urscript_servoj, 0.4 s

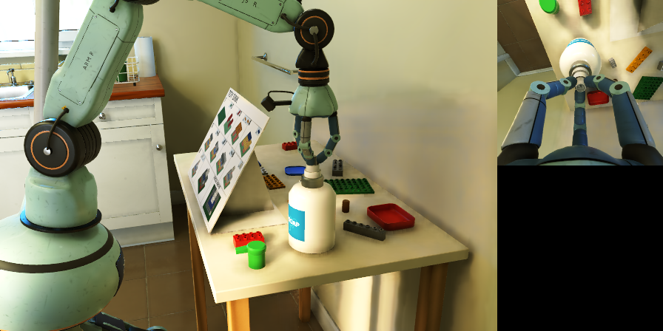R joints 26 15 90 5 66 -71, 440 -209 201, 1 0 -100, 73 69 0, 12, tips 0 -14 146, 13 8 146, -11 6 146. Torso joints 190. Base. Camera 30 -995 497, 31 89 -33, 94 -34 -3
servoj([0.4534, 0.2558, 1.5697, 0.0909, 1.1441, -1.2397])
rq_move(233)
set_thumb([0.000, -0.014, 0.146])
set_index([0.013, 0.008, 0.146])
set_middle([-0.011, 0.006, 0.146])
set_torso([0.190])
set_base([0.000, 0.000, 0.0000])

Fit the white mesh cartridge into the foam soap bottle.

servoj([0.4540, 0.2544, 1.5721, 0.0908, 1.1440, -1.2402])
set_thumb([0.000, -0.016, 0.146])
set_index([0.014, 0.008, 0.146])
set_middle([-0.012, 0.007, 0.146])
set_base([0.000, 0.000, -0.0001])
